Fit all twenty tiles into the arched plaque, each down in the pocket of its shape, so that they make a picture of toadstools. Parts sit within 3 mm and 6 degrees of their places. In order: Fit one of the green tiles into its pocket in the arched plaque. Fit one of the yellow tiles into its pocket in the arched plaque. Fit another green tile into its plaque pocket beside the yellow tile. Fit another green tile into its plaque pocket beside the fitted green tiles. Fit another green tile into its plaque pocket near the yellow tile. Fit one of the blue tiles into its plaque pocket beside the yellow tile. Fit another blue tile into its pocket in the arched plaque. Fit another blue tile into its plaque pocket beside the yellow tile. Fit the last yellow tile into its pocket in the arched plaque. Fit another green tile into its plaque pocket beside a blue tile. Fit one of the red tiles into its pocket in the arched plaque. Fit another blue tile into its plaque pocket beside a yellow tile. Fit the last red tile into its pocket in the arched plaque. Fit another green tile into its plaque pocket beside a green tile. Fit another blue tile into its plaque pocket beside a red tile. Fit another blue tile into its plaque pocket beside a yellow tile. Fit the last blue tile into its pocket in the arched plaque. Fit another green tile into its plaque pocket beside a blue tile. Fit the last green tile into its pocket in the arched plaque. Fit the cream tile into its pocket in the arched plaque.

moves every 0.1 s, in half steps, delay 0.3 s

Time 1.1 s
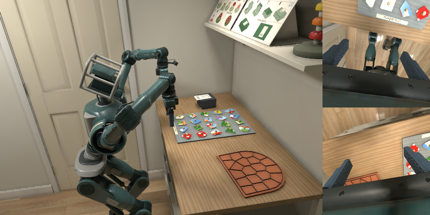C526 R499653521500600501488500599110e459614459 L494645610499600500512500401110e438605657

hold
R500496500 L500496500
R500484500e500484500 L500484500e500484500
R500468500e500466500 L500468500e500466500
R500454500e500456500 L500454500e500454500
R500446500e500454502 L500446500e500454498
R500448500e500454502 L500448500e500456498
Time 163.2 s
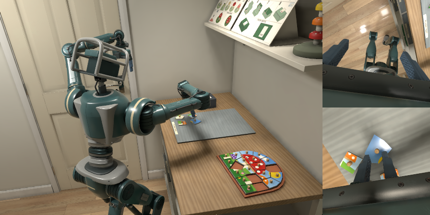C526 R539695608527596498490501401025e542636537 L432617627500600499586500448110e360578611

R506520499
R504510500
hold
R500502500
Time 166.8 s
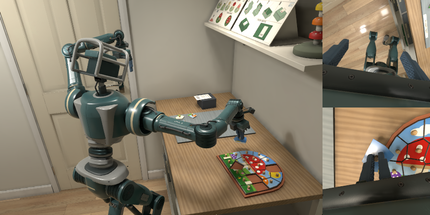C526 R594690525524596514549500413010e534640459 L432617627500600499586500448110e360579611

R557510405500480500500
R556510407500480500500
R551514416498480500500
R544516430498482498500
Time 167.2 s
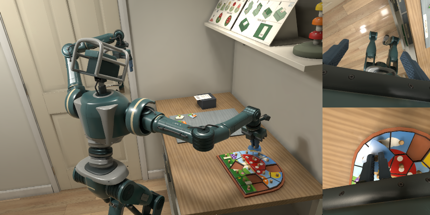C526 R607692505522596517562500421010e531640456 L432617627500600499586500448110e360578611

R530514450500486498500
R519510470500492500500
R510506485498496500500
hold
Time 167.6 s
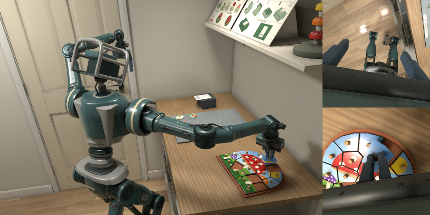C526 R617694488519596520572500431010e534640460 L432617627500600499586500448110e360578611

hold
hold
R498518500
R498536500
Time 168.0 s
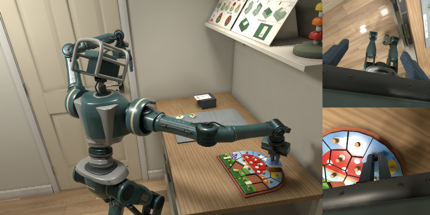C526 R620696483518596520575500434010e536640462 L432617627500600499586500448110e360578611

R498538500
R498526502502498500500
R498518500
R500514500500500500500
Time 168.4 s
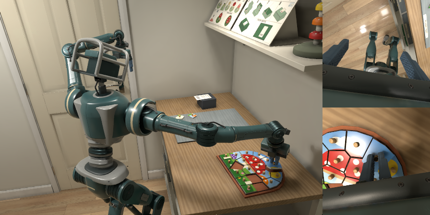C526 R620700483518596520575500434010e536640462 L432617627500600499586500448110e360578611

R500510500
hold
hold
R498504500500500500514
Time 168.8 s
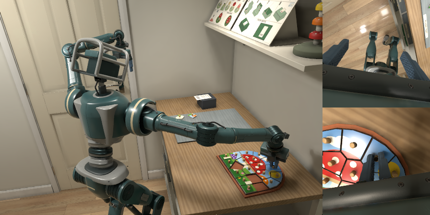C526 R620704483519596521575500434010e536640463 L432617627500600499586500448110e360578611

R498502500
hold
hold
hold
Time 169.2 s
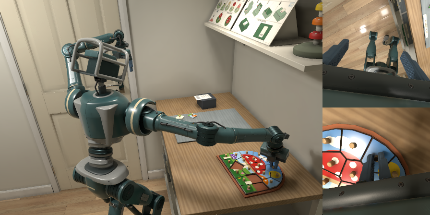C526 R620704483519596521575500434012e536640463 L432617627500600499586500448110e360578611

hold
hold
R498486502
R495472509498500502500
R481458524
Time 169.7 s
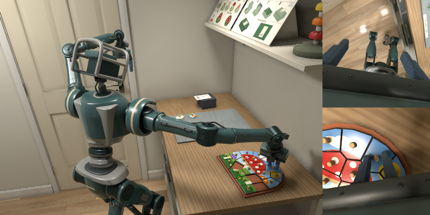C526 R620704483519596521575500434024e536640463 L432617627500600499586500448110e360578611

R467450542498498502500
R451452560496498502500
R438462576496498504500
R431474584496498504500
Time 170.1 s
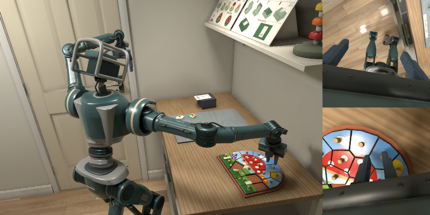C526 R617698487518596520575500434024e535640461 L432617627500600499586500448110e360578611

R430482587496498504500e493502489
R430488587496498504500e498504496
R430490587496498504500e504502504
R430494587496498504500e510498513
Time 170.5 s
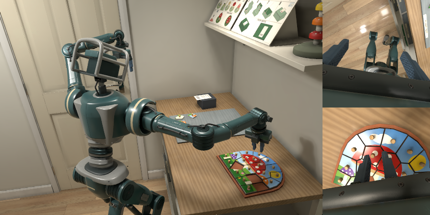C526 R604690503515597517576500435024e531639456 L432617627500600499586500448110e360578611

R430496587496498504500e514498518
R430500587496498504500e519498526
R430500587496498504500e524500531
R430502587496498504500
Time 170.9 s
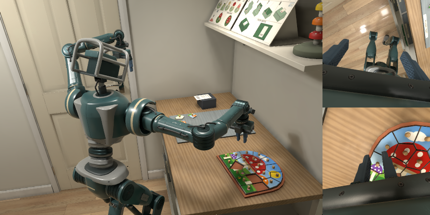C526 R591689518513598515577500436024e531639456 L432617627500600499586500448110e360579611

R430502587496498504500
R429504585496498504500
R430504587496498504500
R430504587
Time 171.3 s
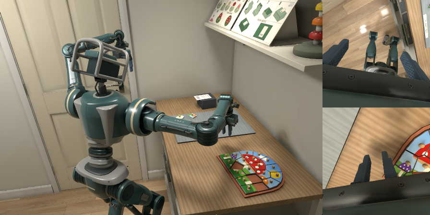C526 R574689539510599512578500437024e536639463 L432617627500600499586500448110e360579611

R430506587496498504500e531498575
R429506585496498504500e528494581 Le498498502
R429506585496498504500e522496588
R429506585496498502500e517500593
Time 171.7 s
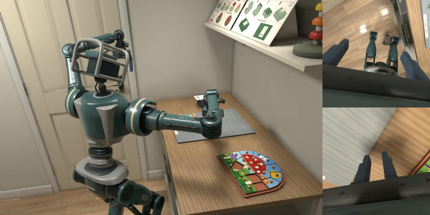C526 R559689557507599509579500438024e543639476 L432617627500600499586500448110e360579611

R430506587496498502500e513500597
R430506587496498504500e506498602
R430506587496498504500
R429508585496500502500
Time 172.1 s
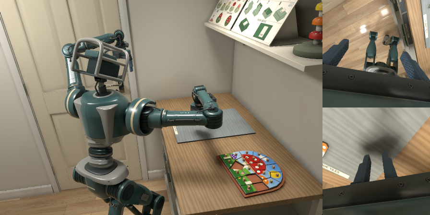C526 R544691574505600506579500439024e548639494 L432617627500600499586500448110e360579611

R431512583496500502500
R438514576496498504500
R447514565
R463512547498498502500
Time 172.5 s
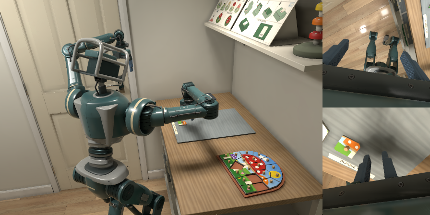C526 R529692592502600503580500440024e548639516 L432617627500600499586500448110e360578611

R477510529
R489506511
hold
hold
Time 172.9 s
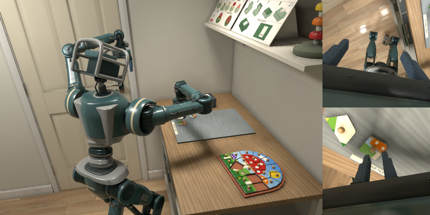C526 R520695605500600500581500441024e543640532 L432617627500600499586500448110e360578611

hold
R502518500
R502536502
R502542500
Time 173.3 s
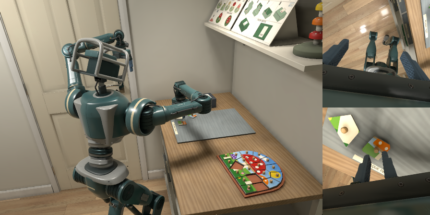C526 R519696605500600500581500441024e543641534 L432617627500600499586500448110e360579611

R500532500
R500520500
R500510502
R500506500
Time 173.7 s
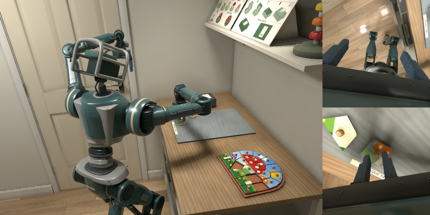C526 R519702605500600500581500441024e543643534 L432617627500600499586500448110e360579611

hold
hold
R500498500500500500476
R500500500
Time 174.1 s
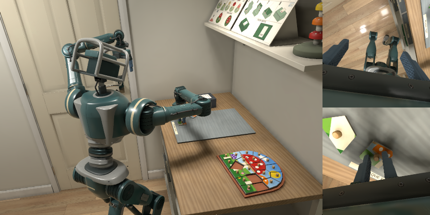C526 R519704606500600500581500441024e543644534 L432617627500600499586500448110e360579611

hold
hold
hold
hold
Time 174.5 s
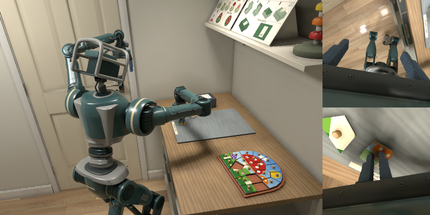C526 R519704605500600500581500441011e543644534 L432617627500600499586500448110e360579611

R502488498
R505474493
R513456476e511472475
R523448453500498500500
R536450429500496500500
R545462416
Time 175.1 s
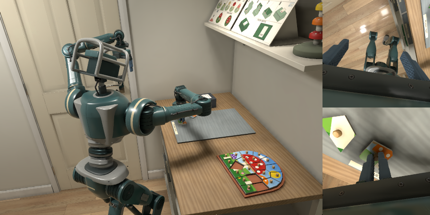C526 R519702605500600500581500441010e543644533 L432617627500600499586500448110e360579611

R550472408498496500500
R549480404
R549486404498496500500
R551490403
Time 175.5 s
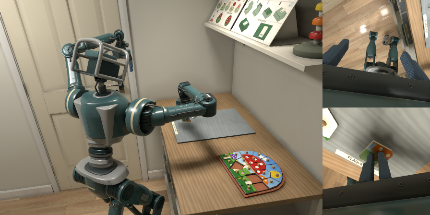C526 R526692592500600501582500442010e547639519 L432617627500600499586500448110e360579611

R551494403500496500500
R551496403
R551498403498496500500
R551500405498496500500
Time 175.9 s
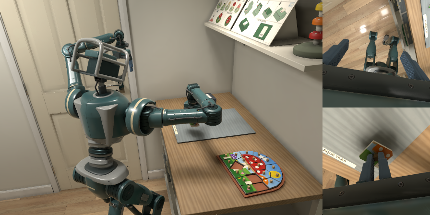C526 R537689572500600500583500445010e548638497 L432617627500600499586500448110e360579611

R551502403
R551502403500498500500
R551502403500496500500
R551504403
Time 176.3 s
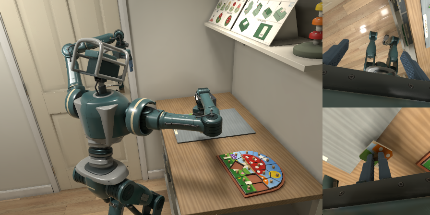C526 R548688551500600500585500447010e543639476 L432617627500600499586500448110e360579611

R551506403498496500500e457504439
R551506403498496500500e458508449 Le502502498
R551506403500496500500e460506454
R551504403500496500500e463500460
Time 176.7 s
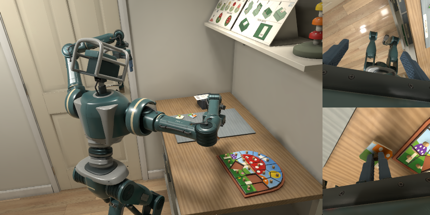C526 R559689531500600501586500449010e534638460 L432617627500600499586500448110e360579611

R551506403e466500468
R551508403498496500500e473500473
R551508403e475500477
R551508403500496498500e482500484
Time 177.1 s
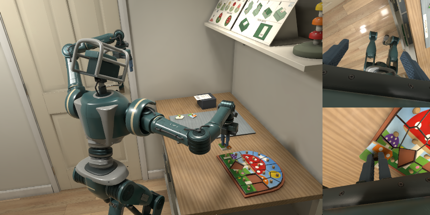C526 R569690511500600501587501451010e525639450 L432617627500600499586500448110e360579611

R549512406500496498500e486500487
R547514406498496500500e493500493
R544516414e500500498
R540518429500496500500e504502504
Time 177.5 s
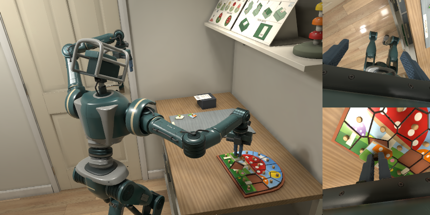C526 R580692491500600501589500454010e520639445 L432617627500600499586500448110e360579611

R526516451e504504504 Le500500500
R517510470
R509504487
hold
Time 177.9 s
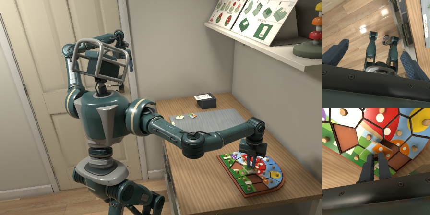C526 R590696473499600501590501456010e520640445 L432617627500600499586500448110e360579611

hold
hold
R500516500e500488500 Le496488504
R500532500
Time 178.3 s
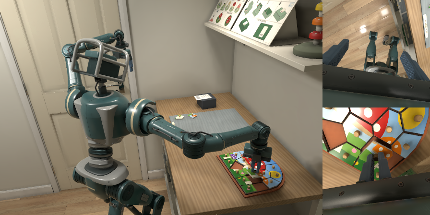C526 R592697469500600500590500456010e521640445 L432617627500600499586500448110e360579611

R500534500
R500526498
R500518500
R500514500
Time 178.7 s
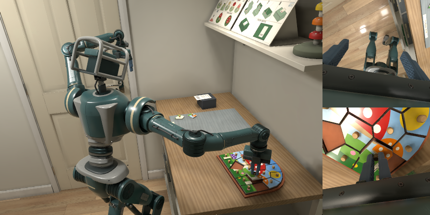C526 R592701469500600500590501456010e521638446 L432617627500600499586500448110e360577612

R500510500
hold
hold
hold
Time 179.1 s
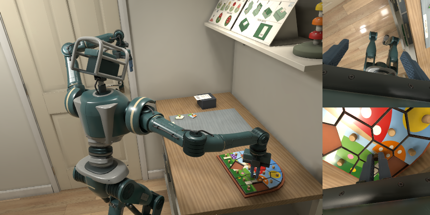C526 R592705469500600501590500456010e521639446 L432617627500600499586500448110e360577612

R500504500500500500514
R500502500
hold
hold
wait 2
